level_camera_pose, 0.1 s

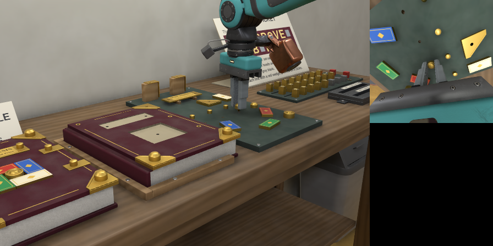R 132 290 996, 0 100 0, -49 0 87, 18. Base. Camera 315, 0 32 95, 100 1 0
R533573499500600500451500587018 B500500500

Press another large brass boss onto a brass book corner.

R525567497500600500435500576000
